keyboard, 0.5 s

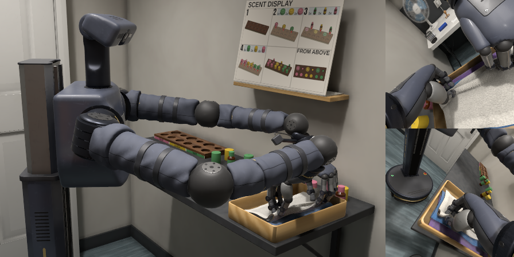R 237 483 1053, 0 100 0, -59 0 80, 2, tips 16 42 122, 21 59 125, 3 60 125, -12 56 122, -27 57 109. L 362 483 1147, 0 100 0, -60 0 80, 7, tips 16 -36 124, 21 -58 125, 4 -58 125, -13 -58 121, -28 -60 109. Base. Camera 1342, 0 24 97, 100 -1 0

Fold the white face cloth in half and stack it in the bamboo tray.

R> z11 thumb -1 -13 4 index 0 7 1 middle 1 2 1 ring 0 6 -1 little 0 6 0 L> z6
